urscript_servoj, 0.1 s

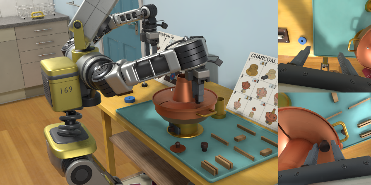R joints 120 47 -116 111 -73 81 65, 413 -201 186, 1 -2 -100, -12 -99 2, 36. L joints 107 45 -83 107 -72 104 -121, 400 176 269, 0 0 -100, -10 -100 0, 79. Torso joints 378. Base. Camera -314 -1312 712, 37 86 -35, 91 -42 -6
servoj([2.1029, 0.8184, -2.0209, 1.9287, -1.2739, 1.4190, 1.1267]) # right
rq_move(172) # right
servoj([1.8742, 0.7858, -1.4556, 1.8590, -1.2625, 1.8183, -2.1122]) # left
rq_move(73) # left
set_torso([0.378])
set_base([0.000, 0.000, 0.0000])

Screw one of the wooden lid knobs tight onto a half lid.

servoj([2.0784, 0.8259, -1.9900, 1.9281, -1.2848, 1.4367, 0.6515]) # right
servoj([1.8734, 0.7873, -1.4559, 1.8610, -1.2631, 1.8174, -2.1119]) # left
